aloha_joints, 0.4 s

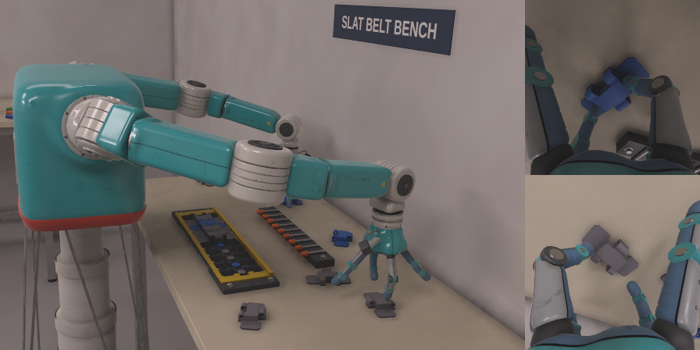R joints 62 65 -66 69 89 -80 -63, 531 -466 48, 0 0 -100, 21 98 0, 62, tips 0 -38 123, 94 0 111, 0 37 123, -94 0 111. L joints 79 23 -80 45 -91 77 18, 597 156 16, 1 0 -100, 95 -32 0, 38, tips 0 26 123, 94 0 110, 0 -26 123, -95 0 110. Torso joints 468. Base. Camera -88 -1376 586, 35 89 -29, 93 -36 3
[1.383, 0.409, -1.405, 0.786, -1.583, 1.341, 0.314, 0.30, 0.000, 0.026, 0.123, 0.094, 0.000, 0.110, 0.000, -0.026, 0.123, -0.095, 0.000, 0.110, 1.085, 1.143, -1.153, 1.198, 1.548, -1.388, -1.094, 0.49, 0.000, -0.038, 0.123, 0.094, 0.000, 0.111, 0.000, 0.037, 0.123, -0.094, 0.000, 0.111, 0.468, 0.000, 0.000, 0.000]

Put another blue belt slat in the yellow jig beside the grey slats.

[1.401, 0.434, -1.400, 0.832, -1.578, 1.360, 0.339, 0.18, 0.000, -0.002, 0.107, 0.083, 0.000, 0.118, 0.000, 0.011, 0.099, -0.086, 0.000, 0.117, 1.085, 1.144, -1.153, 1.199, 1.548, -1.388, -1.093, 0.49, 0.000, -0.037, 0.123, 0.097, 0.000, 0.108, 0.000, 0.037, 0.123, -0.097, 0.000, 0.108, 0.468, 0.000, 0.000, 0.000]
